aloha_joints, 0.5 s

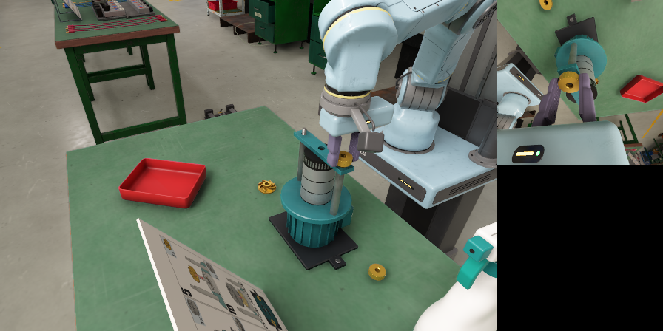R joints -46 41 -38 62 -8 101 76, 591 281 1058, 0 -1 -100, 100 -8 0, 28. Torso joints 452. Camera 901 626 1364, -33 -74 -58, -90 43 -2
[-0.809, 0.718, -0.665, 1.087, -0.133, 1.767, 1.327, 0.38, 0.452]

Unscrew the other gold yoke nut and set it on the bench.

[-0.693, 0.668, -0.358, 1.084, -0.304, 1.722, 0.361, 0.00, 0.452]
